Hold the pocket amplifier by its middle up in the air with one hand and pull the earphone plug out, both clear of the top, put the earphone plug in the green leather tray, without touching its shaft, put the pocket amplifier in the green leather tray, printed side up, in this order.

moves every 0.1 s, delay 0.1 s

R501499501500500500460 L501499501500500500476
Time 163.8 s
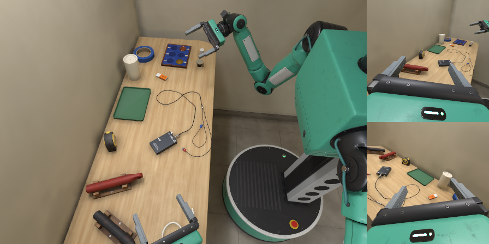C556 R510656456412521458453459578110e610720460 L483652289453516587588518544110e593673213

R501499500503499501460 L501500503497500503500
R500499498508497503460 L501501507492500509500
R500499496516495506460 L502502512486500516500
R500498495523493510472 L503504518479501524500
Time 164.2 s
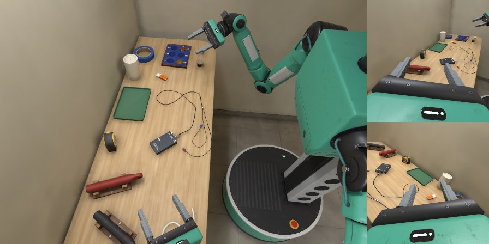C556 R509656455412523457452447570042e611719462 L483653291450520584584534541086e593672213

R499497494529490512500 L503507523472502529500
R498497493532488513500 L502508526467503531500
R498497491533487513500 L503508527465505531500
R498497489534487513500 L503508527464506529500
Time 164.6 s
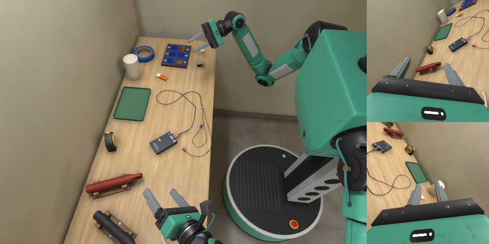C556 R508655452415527455457414529034e612714473 L484657302442533575559581509086e589667211

R498496488534485514500 L503509526463508528500
R497495487533484514500 L503509526463509527500
R497495486532484513500e490481523 L503509527462511525500
R497495485532483513500 L503508526461512523500
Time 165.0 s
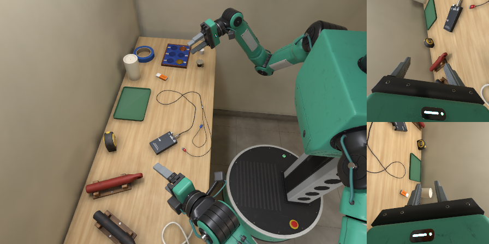C556 R506654446419534451476406475034e610706485 L484661314435547560520587454086e578666215

R497496485531482514500 L503508526460513521500
R497496486531481514500 L503508526460514519500
R497495486530480515500 L504507526460516517500
R497495485529480515500 L504508526459517515500
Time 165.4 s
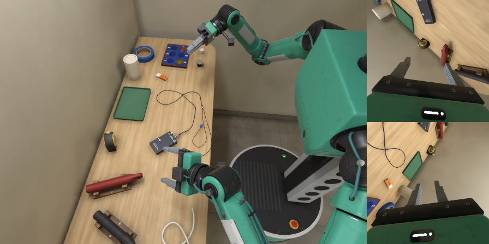C556 R505652439426541447508427432034e606696494 L485665325431558543483545412086e562668224

R497495485529479515500e483481513 L504508526459518513500
R497495486529478516500 L503508526459519511500
R497495485528478516500 L503508526459521509500
R498495485527477516500 L504507526459521506500
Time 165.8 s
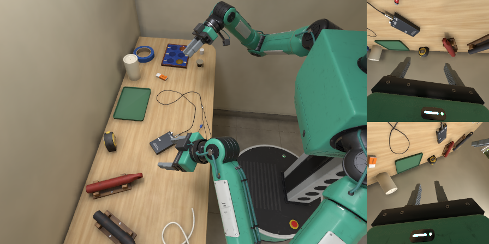C556 R503651433433548444546468417034e598688500 L486669337430567524453482413086e543665238

R498495485526477517500 L505507525459522504500
R497495485525476517500 L505508526459523502500
R497494485525475517500 L504508526459523500500e465474542
R497494485524475517500 L504507526459524498500e468471544
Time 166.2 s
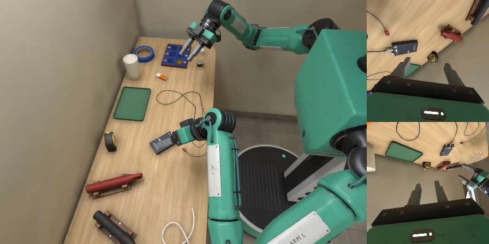C556 R501649427440555441575513436034e590680502 L488673348432573504432438460086e527655256

R498495485523474518500e479490496 L505506525460524495500e471467545
R498495485523474518500 L506507526461525492500e473448546
R498495486522474519500 L505508526462525490500e476428548
R498495487521473519500e482490495 L505509524463525489500e484428552
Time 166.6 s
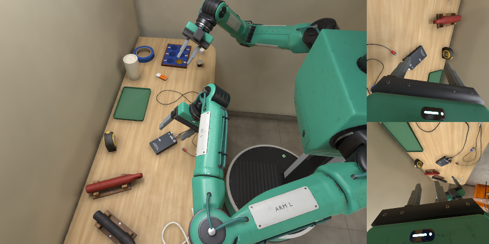C556 R499648421448560440583551479034e581676500 L489676360437576483423442527086e515633276

R498496488520473519500 L504513522463526486500e491453552
R499495489519473520500 L502518520465526484500e496464554
R499498490517476518500 L500526515470523485500e499478546
R499496492513481514500 L497525508478519488500
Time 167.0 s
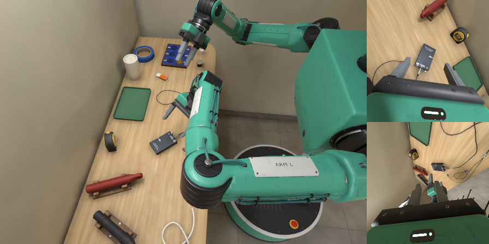C556 R498646416455564438564572527034e575671499 L490684368443575465435485574086e513615299

R499497492508488509500 L497523502487513492500
R500497493504494504500 L497517498494506496500
R501498496502497501500 L499510498
L500503499500501500500
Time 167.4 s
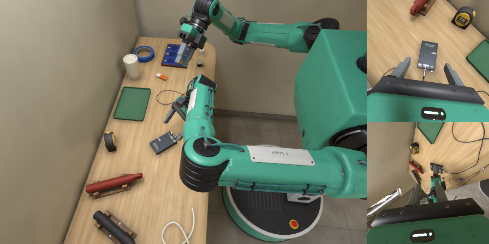C556 R498646414457566438554574541034e572670498 L488692369445575462443500582086e513618303

hold
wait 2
L501499499
hold
R502498498 L502498498
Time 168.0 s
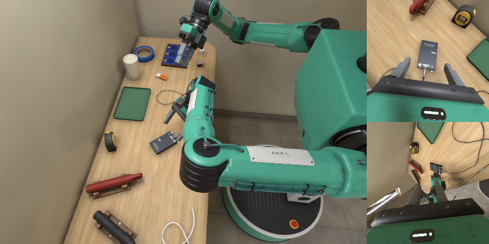C556 R498646414457566438554573541034e573670498 L488692369445575463444500583086e512618302

R502498497
hold
hold
hold
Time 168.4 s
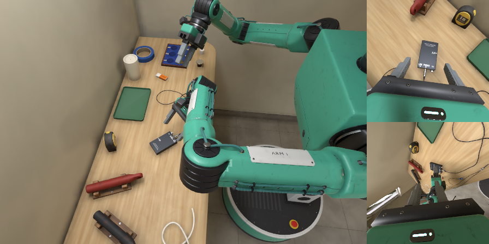C556 R498646414457566438554573541034e572670497 L488692369445575463444500583086e513618302

L496505497
L491512494
L487518490
L486521489501500499500
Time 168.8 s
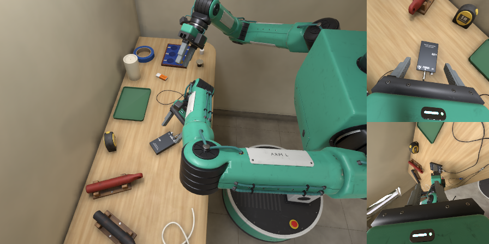C556 R498646414457566438554573541034e572670497 L484697367445575462444500583086e512620301

L488519490
L490515492
L492512493
L493509494
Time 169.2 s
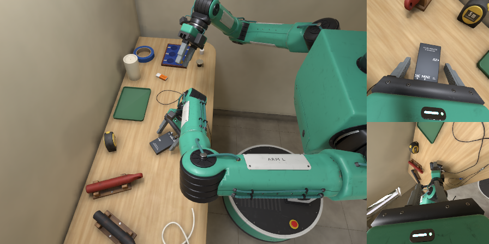C556 R498646414457566438554573541034e572670498 L479704363446575463444500583086e512625298

L496504496
hold
hold
L501499500500500500460
L501499499500500500460
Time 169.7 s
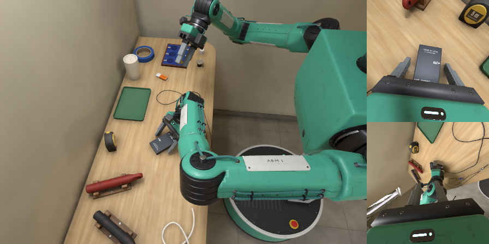C556 R498646414457566438554574541034e572670498 L478706362446575463444500583086e512625298

L501500499500500500460
L501500499500500500460
L501500499500500501490
L501500499500500501490
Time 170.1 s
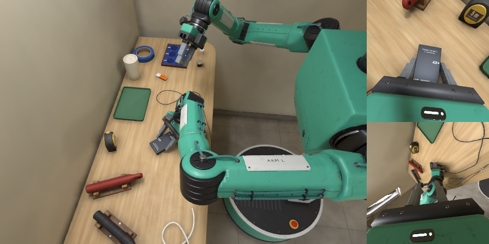C556 R498646414457566438554573541034e572670497 L478706362446575463444500583060e512626298

L501500499500500500490
hold
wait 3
L501491499
L501482499501500500500
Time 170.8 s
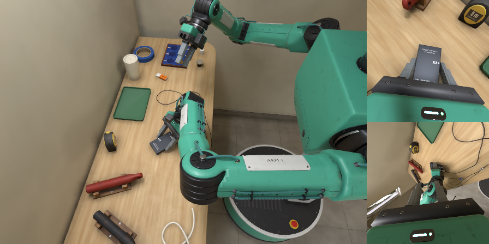C556 R498646414457566438554573541034e572670497 L478706362445575463444501583060e512625298

L501470500504500500500e501483492
L501464501506501499500e502480487
L500470503511502498500e503485477
L500481505516502497500
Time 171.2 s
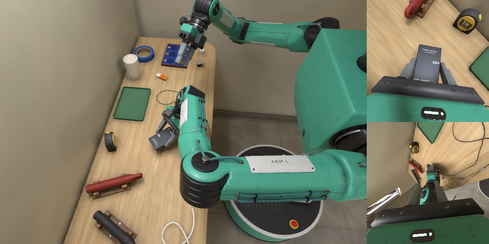C556 R498646414457566438554574541034e572670498 L478693363446578469445495583060e513618291

L499485505518503497500
L500487506518503496500
R501500495 L500487506518503496500
R501501491 L500487507518503497500
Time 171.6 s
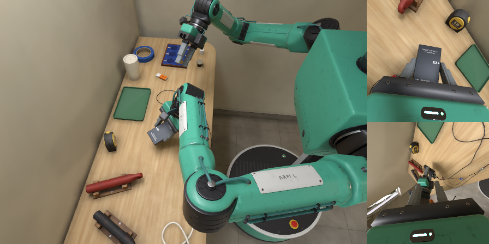C556 R498646414457566438554573541034e572670497 L478688366450586493447476582060e515619278

R500501486 L500487506518503497500
R500502482 L500487506518503496500
R500504476 L500486506518503496500
R500504473 L501486506518503497500
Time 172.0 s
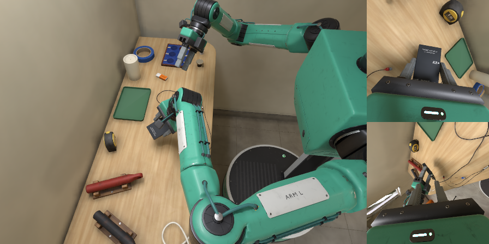C556 R498647407457566438554573541034e568671493 L477682369455587518449458575060e518623266

R500504472 L501486506518503497500e509509476
R499505472500501500500 L500485506519503496500
R500505472 L500485506518503496500
R500504472 L500485506518503497500
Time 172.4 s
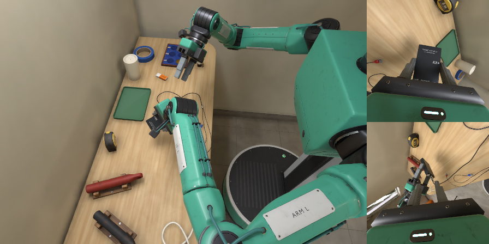C556 R497649395457566438555573540034e562673486 L477677372461581543449442563060e522627257

R500504476 L501486506517503497500
R500504480 L501487505515503497500
R501502485 L501489503512502498500
R501501490 L501492502508501499500
